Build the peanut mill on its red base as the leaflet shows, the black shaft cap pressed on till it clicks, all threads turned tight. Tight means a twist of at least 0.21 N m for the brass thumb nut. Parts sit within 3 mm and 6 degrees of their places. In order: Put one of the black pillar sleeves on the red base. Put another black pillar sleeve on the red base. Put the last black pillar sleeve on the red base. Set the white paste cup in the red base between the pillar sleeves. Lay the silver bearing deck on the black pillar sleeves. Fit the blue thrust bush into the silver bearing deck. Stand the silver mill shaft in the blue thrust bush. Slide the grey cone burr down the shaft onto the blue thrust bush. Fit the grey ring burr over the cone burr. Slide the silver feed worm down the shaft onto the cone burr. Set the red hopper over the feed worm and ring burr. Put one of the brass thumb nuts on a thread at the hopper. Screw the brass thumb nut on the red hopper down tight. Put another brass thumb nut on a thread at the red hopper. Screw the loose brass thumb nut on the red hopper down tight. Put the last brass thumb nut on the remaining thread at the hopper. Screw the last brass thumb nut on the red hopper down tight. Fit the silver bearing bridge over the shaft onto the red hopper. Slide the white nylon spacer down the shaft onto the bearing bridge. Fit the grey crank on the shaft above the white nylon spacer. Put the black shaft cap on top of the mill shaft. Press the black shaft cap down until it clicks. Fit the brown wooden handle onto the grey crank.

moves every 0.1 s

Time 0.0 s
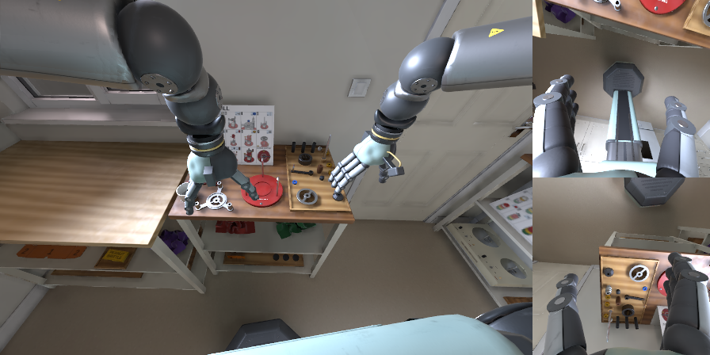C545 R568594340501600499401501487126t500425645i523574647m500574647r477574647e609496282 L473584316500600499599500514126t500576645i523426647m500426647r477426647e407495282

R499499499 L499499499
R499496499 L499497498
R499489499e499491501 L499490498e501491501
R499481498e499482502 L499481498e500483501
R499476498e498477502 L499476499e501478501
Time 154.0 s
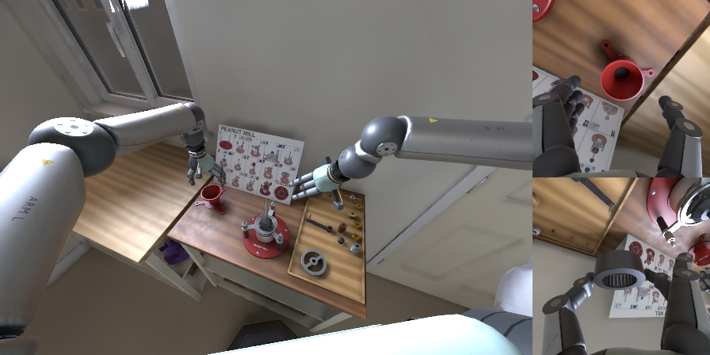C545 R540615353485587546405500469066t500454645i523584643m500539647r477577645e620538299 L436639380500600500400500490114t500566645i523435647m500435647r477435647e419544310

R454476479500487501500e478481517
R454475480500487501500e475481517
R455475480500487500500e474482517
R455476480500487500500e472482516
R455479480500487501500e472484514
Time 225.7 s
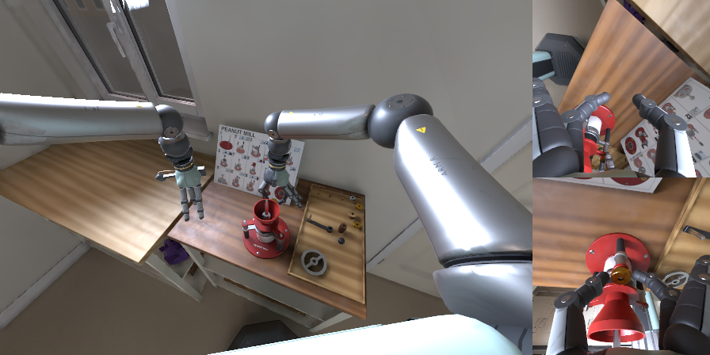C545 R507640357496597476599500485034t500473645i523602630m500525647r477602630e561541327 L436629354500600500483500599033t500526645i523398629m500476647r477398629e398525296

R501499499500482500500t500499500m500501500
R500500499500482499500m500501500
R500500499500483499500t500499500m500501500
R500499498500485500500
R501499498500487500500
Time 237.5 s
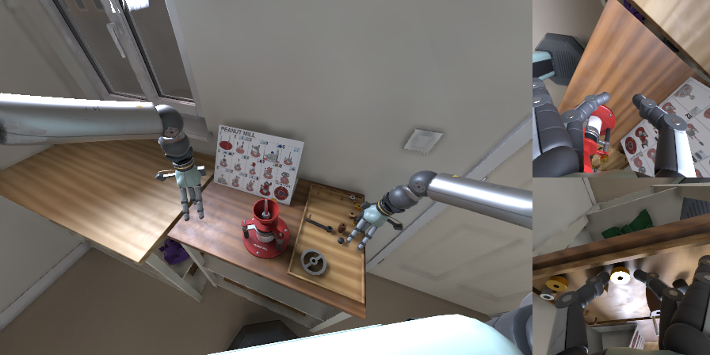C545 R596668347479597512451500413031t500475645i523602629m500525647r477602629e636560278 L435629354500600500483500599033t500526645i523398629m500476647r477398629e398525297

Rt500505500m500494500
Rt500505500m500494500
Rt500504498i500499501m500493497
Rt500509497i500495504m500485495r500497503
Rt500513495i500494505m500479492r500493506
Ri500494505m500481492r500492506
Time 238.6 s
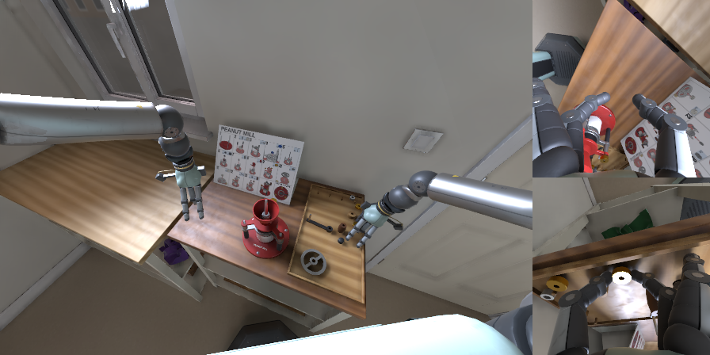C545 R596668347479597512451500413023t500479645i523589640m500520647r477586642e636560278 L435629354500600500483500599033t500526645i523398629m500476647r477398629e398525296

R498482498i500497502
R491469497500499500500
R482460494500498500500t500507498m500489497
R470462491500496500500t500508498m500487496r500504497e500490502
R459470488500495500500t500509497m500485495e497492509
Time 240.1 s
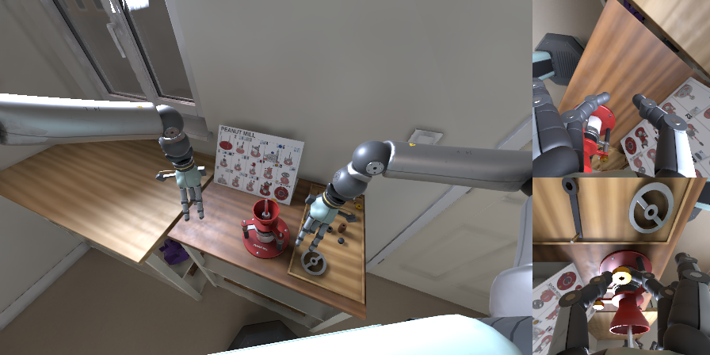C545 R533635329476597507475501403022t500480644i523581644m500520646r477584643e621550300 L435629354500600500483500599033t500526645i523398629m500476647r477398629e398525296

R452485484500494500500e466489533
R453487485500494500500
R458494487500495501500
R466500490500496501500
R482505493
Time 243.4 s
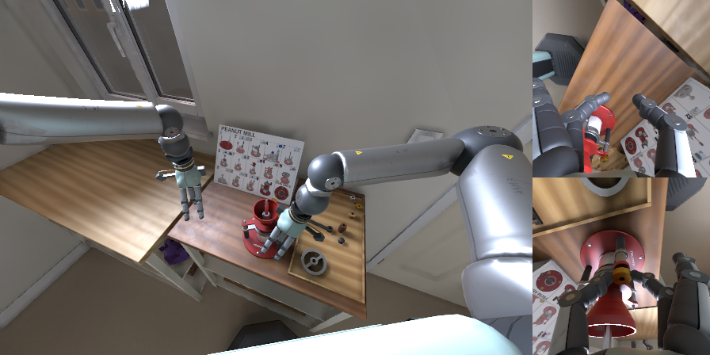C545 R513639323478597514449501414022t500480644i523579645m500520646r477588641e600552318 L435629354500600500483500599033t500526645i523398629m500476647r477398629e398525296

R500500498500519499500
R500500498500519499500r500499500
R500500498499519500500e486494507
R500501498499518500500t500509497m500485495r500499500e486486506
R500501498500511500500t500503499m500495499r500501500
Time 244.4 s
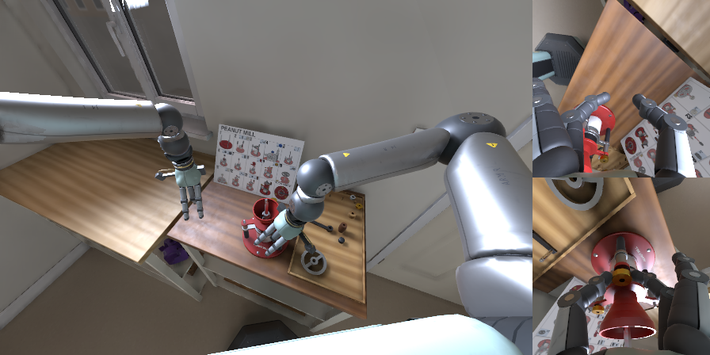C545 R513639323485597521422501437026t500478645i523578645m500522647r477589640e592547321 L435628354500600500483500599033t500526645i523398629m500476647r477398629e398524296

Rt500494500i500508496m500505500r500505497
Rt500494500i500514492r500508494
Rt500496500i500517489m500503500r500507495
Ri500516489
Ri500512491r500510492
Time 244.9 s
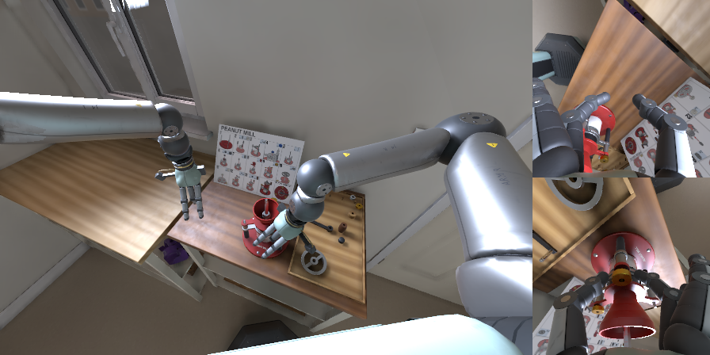C545 R513639323485597521422501437036t500472645i523596634m500526647r477595636e592547321 L435628354500600500483500599033t500526645i523398629m500476647r477398629e398524296

Ri500508494r500507494
Rr500506494
Ri500502498
Ri500501499r500504496
Rr500502498
R501500499
hold
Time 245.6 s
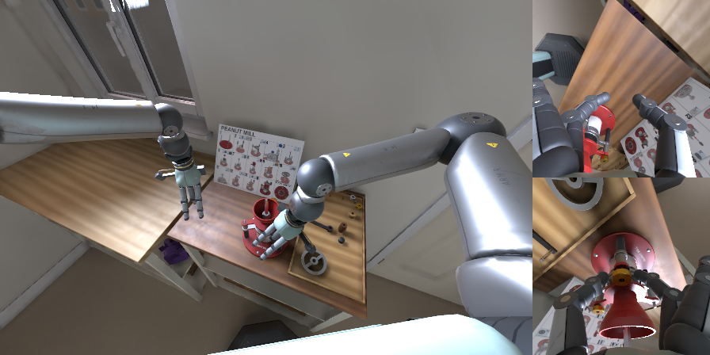C545 R513639323485597521422501437036t500472645i523603629m500526647r477598633e592547321 L435628354500600500483500599033t500526645i523398629m500476647r477398629e398524296

Rr500502498
hold
hold
R492497507499500500500t500501500m500498500r500506495
R484496513t500505499i500498502m500491498r500505495
R482497506t500501500i500499500m500497500r500506495
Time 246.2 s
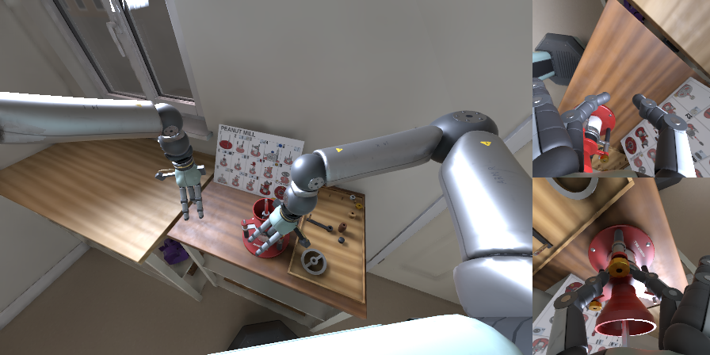C545 R509638326485597520422501437031t500474645i523602630m500522646r477599632e589547322 L435628354500600500483500599033t500526645i523398629m500476647r477398629e398524296

R486499493t500506499i500497502m500491498r500502498
R500499485t500499501i500501499m500503501r500503498e500498501
R515499482e512498496
R519500475499500500500e514500495
R518501472t500505499e513502495
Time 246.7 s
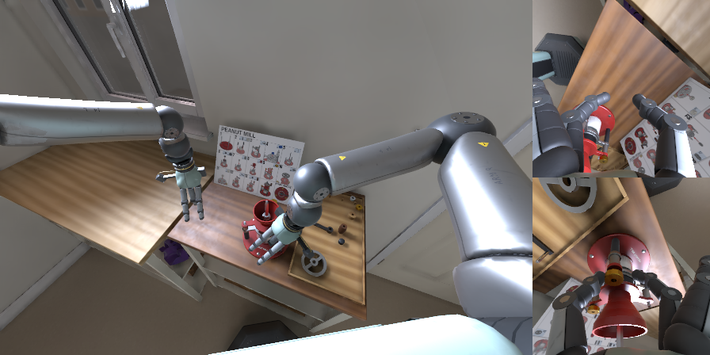C546 R512639318485597519422501437038t500468646i523603629m500524647r477601630e589547322 L435630353500600500483500599033t500526645i523398629m500476647r477398629e398525296

R522499491t500508498e524502489
R525498516500500500500e535503483
R511500523t500502499r500502498e520502490
R492501521
R483500522t500499500
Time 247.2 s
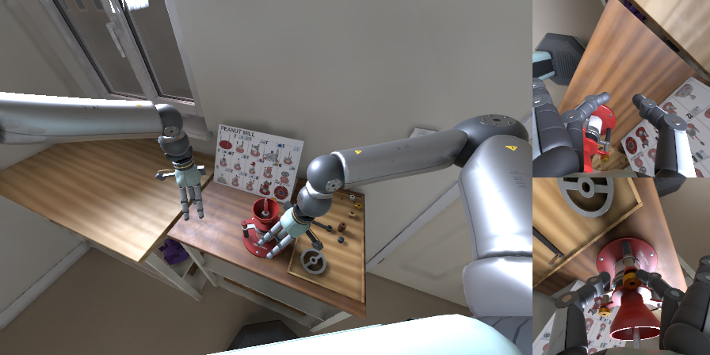C545 R516638325484597518423499436041t500475645i523603629m500533648r477601631e597547319 L435628354500600500483500599033t500526645i523398629m500476647r477398629e397525297

R480499525
R476501505m500487498
R474500483m500489498
R491498475m500497499
R510498477
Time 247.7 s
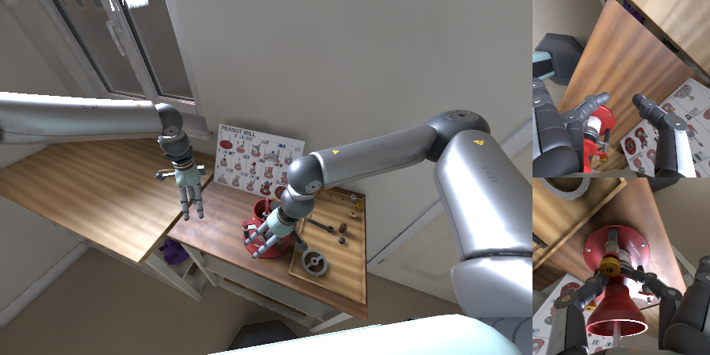C546 R509638323485597520422501437035t500470645i523603629m500523646r477601631e588547323 L436629353500600500483500599033t500526645i523398629m500476647r477398629e399524296

R518499475m500502500
R517500474t500506499e510499496
R521500494t500508499e522500490
R525499516e535500483
R511500522t500502500
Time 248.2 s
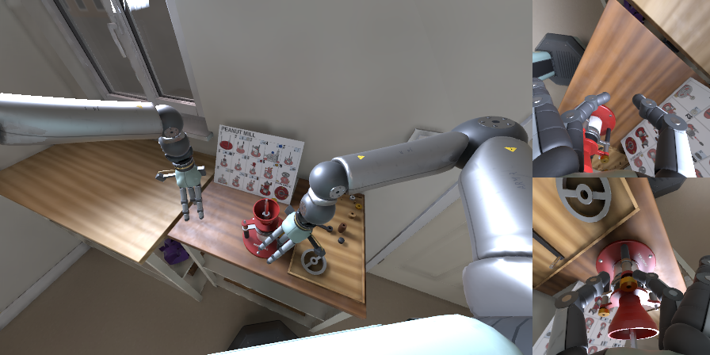C545 R520639322485597519422500437032t500474645i523603629m500524646r477601631e598547319 L435629354500600500483500599033t500526645i523398629m500476647r477398629e398525297

R492500521
R483499522t500499500
R481498524m500494500
R476500505m500487499
R473500483m500488499
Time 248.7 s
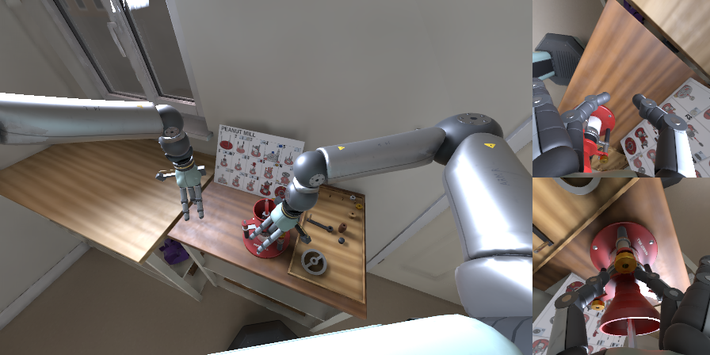C545 R509639327485597519423500437034t500474645i523603629m500525647r477601631e592547321 L435629354500600500483500599033t500526645i523398629m500476647r477398629e398525296

R490499475m500497500
R511499477
R518500475m500502500
R517500474t500506499e509500496
R521499493t500508499e522499490
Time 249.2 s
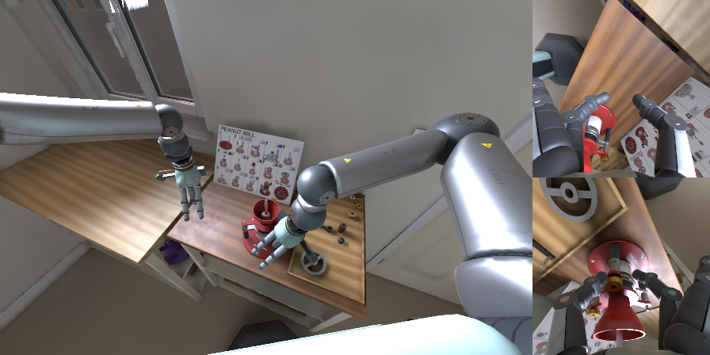C545 R514639317485597519423500436035t500471645i523603629m500524647r477601631e590548322 L435629354500600500483500599033t500526645i523398629m500476647r477398629e397525296

R525499516e535500483
R511500523t500502500
R492500521
R483499521
R481499525
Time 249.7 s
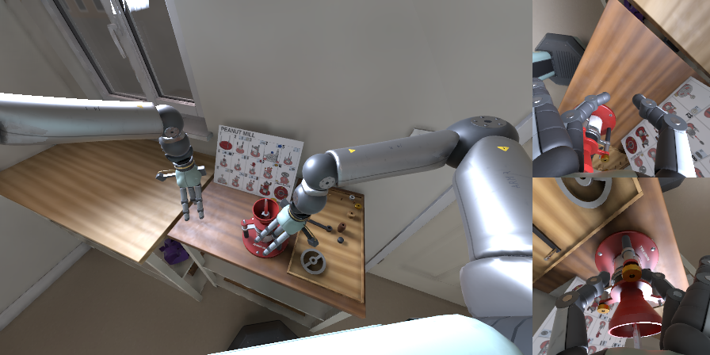C545 R514639328484597519423500436042t500474645i523603629m500535648r477601631e596548320 L435629354500600500483500599033t500526645i523398629m500476647r477398629e398525297

R476500506m500487498
R472500484m500489498
R480499481m500497500
hold
Rm500502501
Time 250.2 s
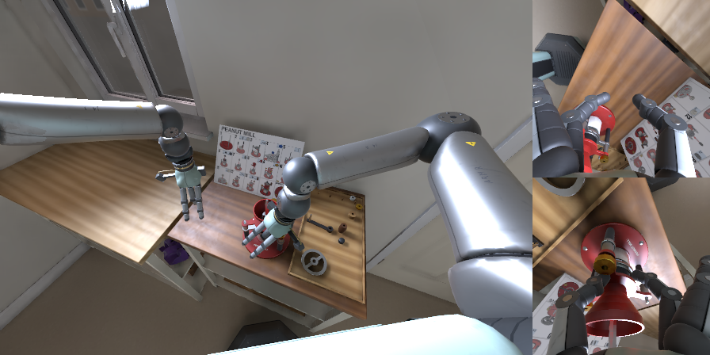C545 R506639324485597519422500437032t500474645i523603629m500523647r477601631e585548324 L436629354500600500483500599033t500526645i523398629m500476647r477398629e398525296

Rm500501500
R503500498
R510500492t500500499
R518500485
R520500476e512499495
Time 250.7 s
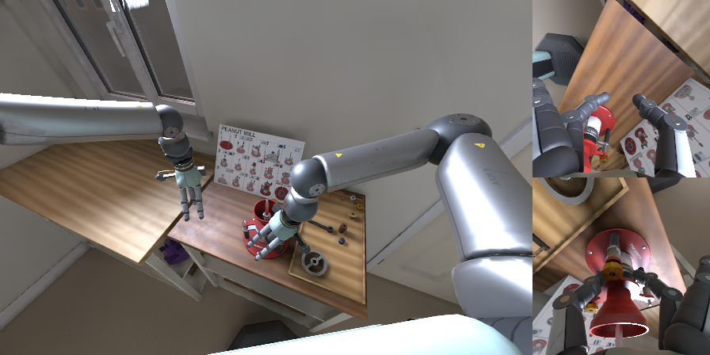C546 R511639321485597520423501437038t500469646i523603629m500524647r477601631e589548322 L436630353500600500483500599033t500526645i523398629m500476647r477398629e398525295

R517499472e509498496
R521498491t500507499e524500489
R525499515e535502483
R511500524t500502500e518501491
R492500522
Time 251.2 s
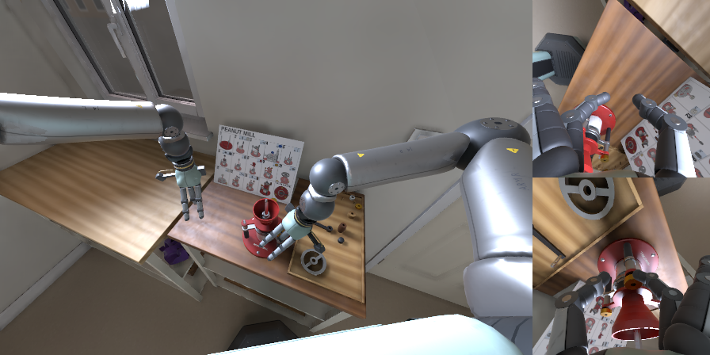C545 R518640323485597518423500436034t500475645i523603629m500526647r477601631e599548318 L435629354500600500483500599033t500526645i523398629m500476647r477398629e397525297

R483500522t500499500
R480499524
R476500505m500487498
R474500483m500489498
R490499475m500497499
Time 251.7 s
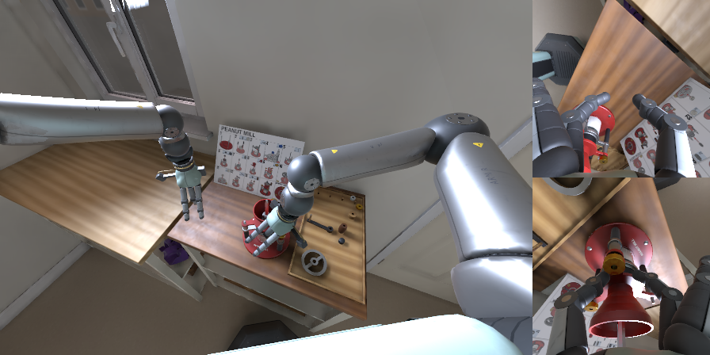C546 R507640324485597519423500437032t500474645i523603629m500523646r477601631e588548322 L436630354500600500483500599033t500526645i523398629m500476647r477398629e398525296

R510498477
R518499475m500502500
R517500474t500506499e510500496
R521500493t500508499e522500490
R525499516e535501483
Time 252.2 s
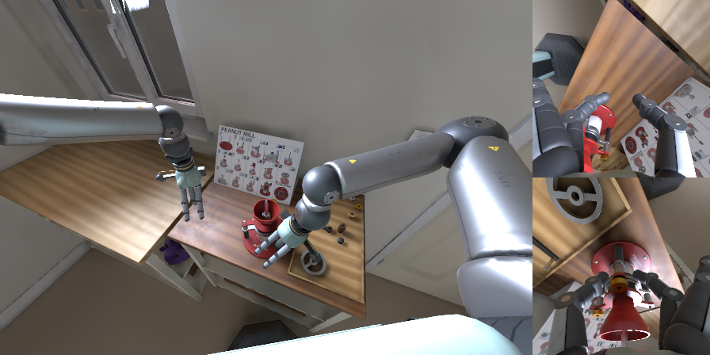C545 R517640319485597520423500437033t500473645i523603629m500524646r477601630e594548321 L435630354500600500483500599033t500526645i523398629m500476647r477398629e398525297

R511500523t500502500e520501490
R492500521
R483499521
R480498525t500499500m500494500
R476500506m500487499
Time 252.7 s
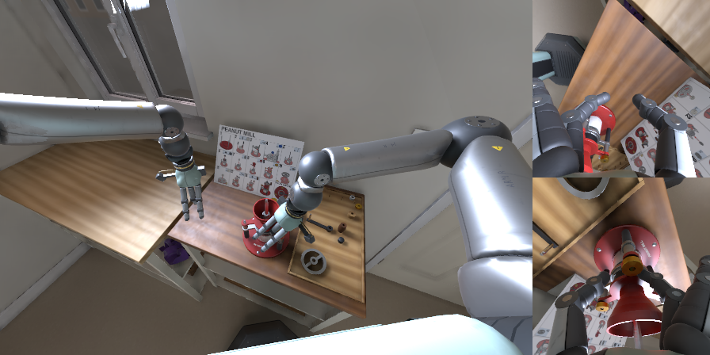C545 R513639330485597519423500437036t500474645i523603629m500529647r477601630e595548321 L435629354500600500483500599033t500526645i523398629m500476647r477398629e398525297

R474501483m500489499
R491499475m500497500
R510498477m500501500
R518499475m500502500e513498495
R517499474t500506499
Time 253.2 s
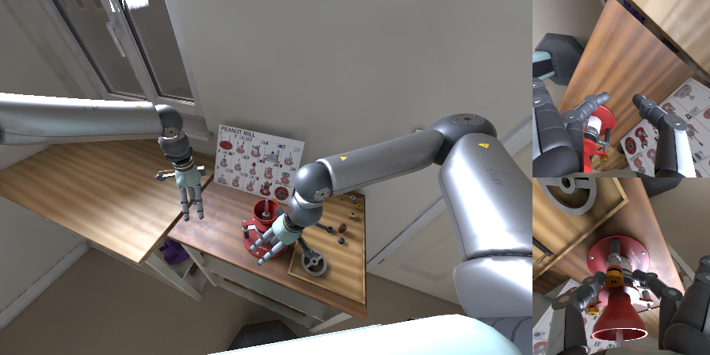C545 R512639318485597519423500437038t500468646i523603629m500524647r477601630e590548322 L435629353500600500483500599033t500526645i523398629m500476647r477398629e398525296

R521499494t500508498
R525500516t500505499
R511500523t500502500
R492500521
R483499521t500499500
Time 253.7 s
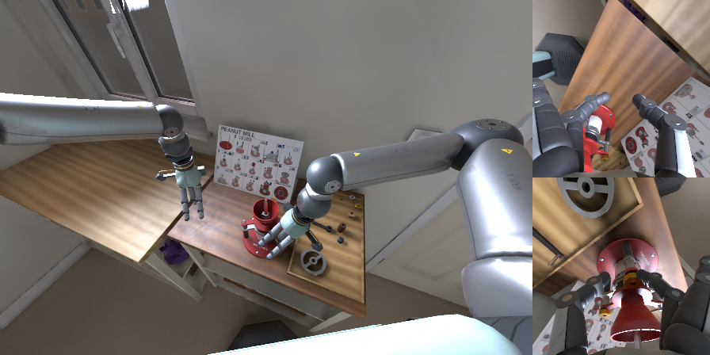C545 R516640325484597518423499436041t500474645i523603629m500534648r477601630e597549319 L435629354500600500483500599033t500526645i523398629m500476647r477398629e397525297

R481498526m500494500
R483500512m500486498
R486500496m500487498
R490499490m500497499e485496506
R495498492e492496503
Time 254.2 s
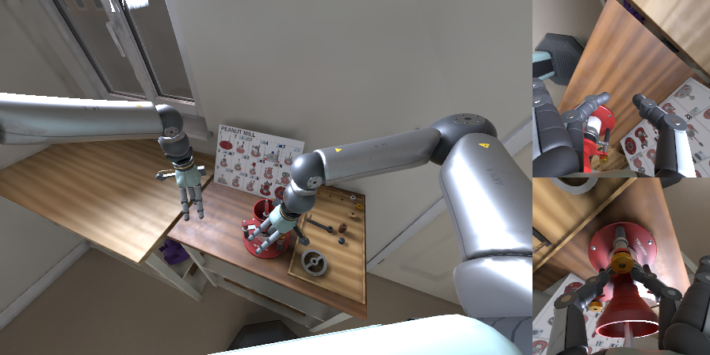C545 R510639327485597519422500437031t500474645i523603629m500522646r477601630e590548322 L435629354500600500483500599033t500526645i523398629m500476647r477398629e398525296

Rm500502500
hold
hold
hold
hold
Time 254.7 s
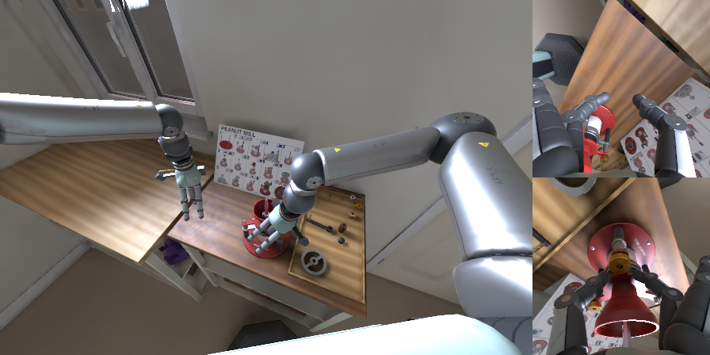C545 R509639327485597519422500437033t500474645i523603629m500524646r477601630e589547322 L435629354500600500483500599033t500526645i523398629m500476647r477398629e398525296

R500499498
hold
hold
R493500493
R489500487
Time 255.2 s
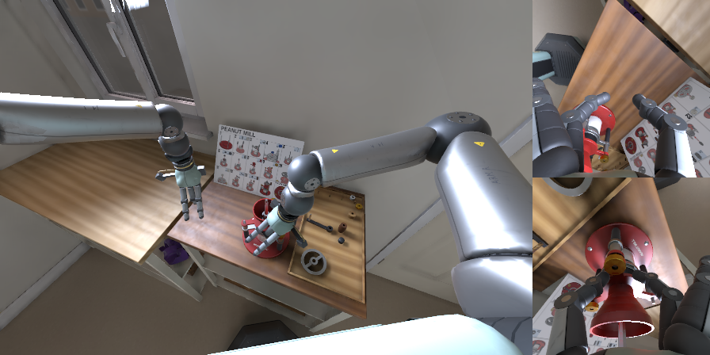C545 R507639325485597519423500437033t500474645i523603629m500524646r477601630e588548323 L435629354500600500483500599033t500526645i523398629m500476647r477398629e398525296

R500499484
R513499482
R518500475t500504500
R518500473
R521499492t500510499
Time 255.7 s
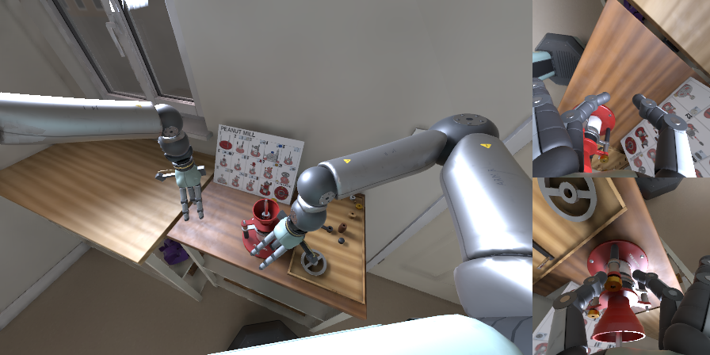C545 R514639316484597519423500436035t500471646i523603629m500524646r477601630e590548322 L435629354500600500483500599033t500526645i523398629m500476647r477398629e398524296

R525499516
R511500524t500502499
R492500521
R483499521t500499500
R481498524m500495500e484497508
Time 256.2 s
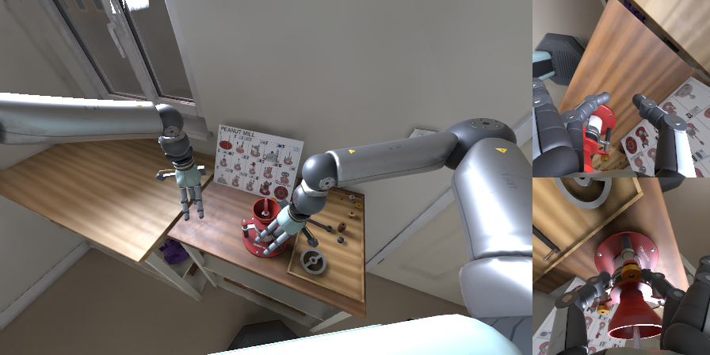C545 R514639328484597518423500436041t500475645i523603629m500534648r477601630e596549320 L435629354500600500483500599033t500526645i523398629m500476647r477398629e398525297

R479500506t500499500m500488499e478496510
R479500484m500489499
R493499476m500497500
R509498480m500501500
R515500478m500502500
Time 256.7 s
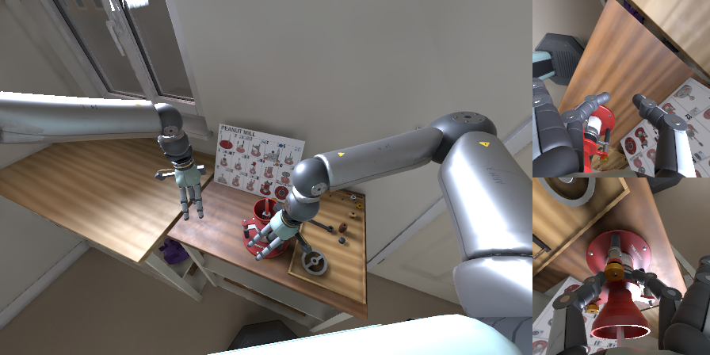C545 R511639321485597520422501437036t500470646i523603629m500523647r477601630e590547322 L436628354500600500483500599033t500526645i523398629m500476647r477398629e398524296

R515500478
R517499493t500506499
R518499511
R506500517t500501500
R491500516
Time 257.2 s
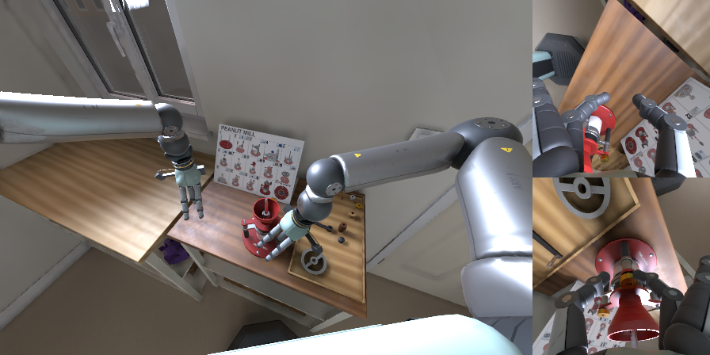C545 R517639323484597519423500437034t500474645i523603629m500527647r477601630e597548319 L435628354500600500483500599033t500526645i523398629m500476647r477398629e398524296

R485500518
R486499518
R483500504m500493499e483497508
R481500487
R494499481m500499500
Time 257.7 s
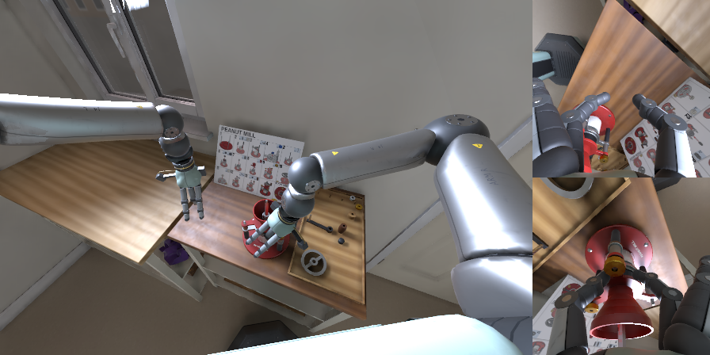C545 R508640324485597519423500437032t500474645i523603629m500524647r477601630e588549323 L435630354500600500483500599033t500526645i523398629m500476647r477398629e398525296

R510499482
R516499479
R515499477t500505499
R517499493t500506499
R519499511
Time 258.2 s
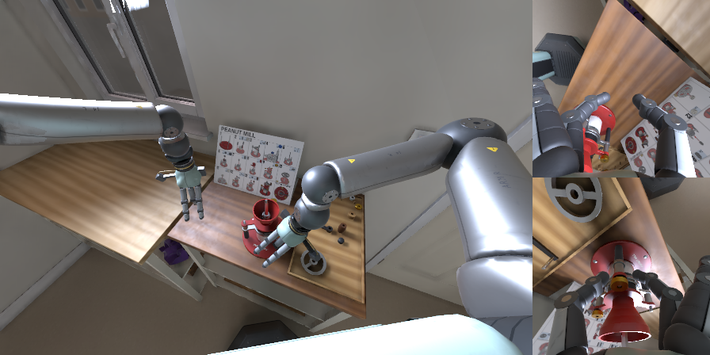C545 R517640319485597519423500437033t500474645i523603629m500524647r477601630e594549321 L435629354500600500483500599033t500526645i523398629m500476647r477398629e398525297

R506499517t500501500
R491500516
R485500518
R486499518m500496499
R483499504m500493499e482498508
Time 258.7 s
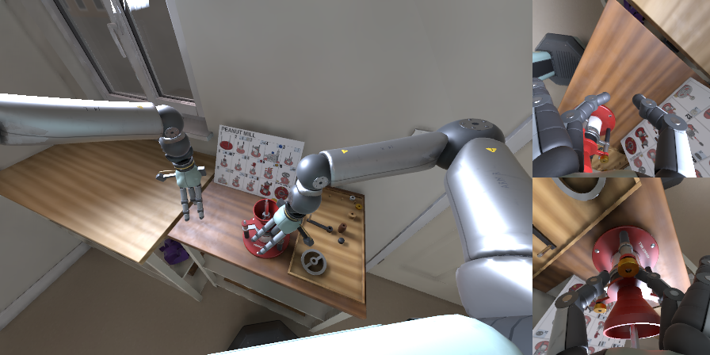C545 R512640328485597519422500437034t500474645i523603629m500526647r477601630e594550321 L435630354500600500483500599033t500526645i523398629m500476647r477398629e398525297

R481499487m500495499e475495510
R494499481m500499500e487499505
R509499483e508501497
R511499488
R506499492t500504499
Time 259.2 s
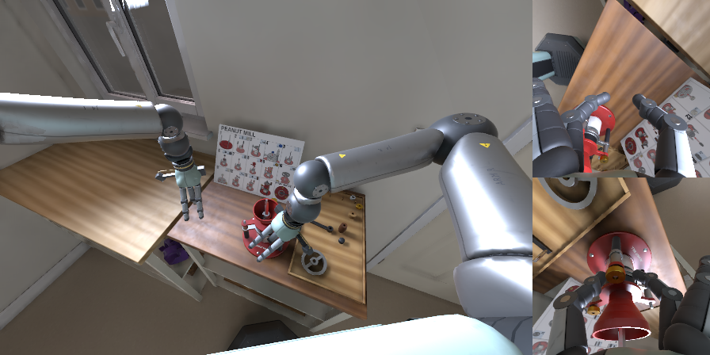C545 R511639322485597520423500437036t500470646i523603629m500524647r477601630e590548322 L435629354500600500483500599033t500526645i523398629m500476647r477398629e398525296

Rt500505499
Rt500506498
R500500496t500507498
R503500488
R508499482t500508498
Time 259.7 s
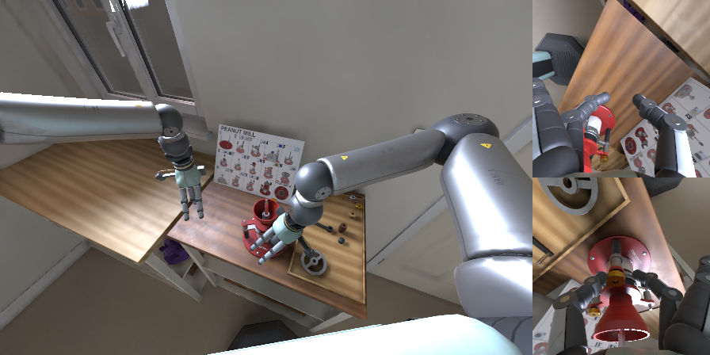C545 R513639319485597519423500437035t500471645i523603629m500524647r477601630e591548321 L435629354500600500483500599033t500526645i523398629m500476647r477398629e398524296

R516499493t500509498
R519499510
R507500517t500500501
R491500516t500497501
R485499517t500496501
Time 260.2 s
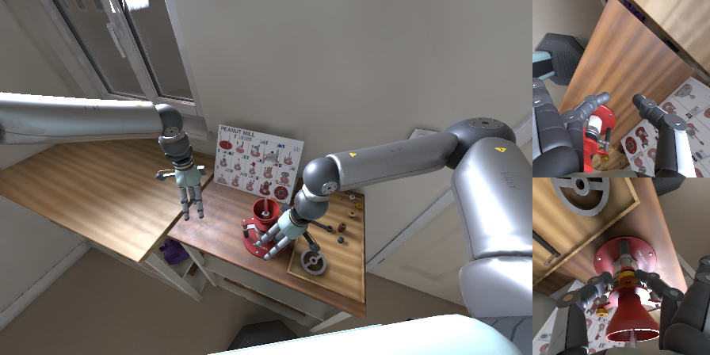C545 R515640324484597518423500436035t500476645i523603629m500529647r477601630e595549320 L435629354500600500483500599033t500526645i523398629m500476647r477398629e397525297

R485499520
R483500505m500494499
R481500488m500495499
R494499481m500498499e487498505
R510498481e504498498
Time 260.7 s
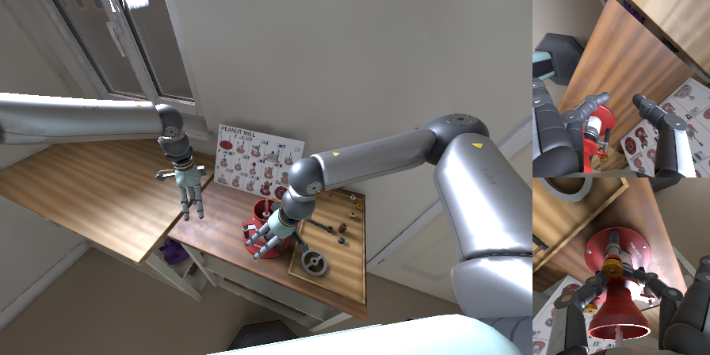C545 R509640323485597520423501437035t500471645i523603629m500524646r477601630e588549323 L436629354500600500483500599033t500526645i523398629m500476647r477398629e399525296

R515499479m500501500e510499496
R515500476
R517499492t500506499
R519500510
R507500518t500502499
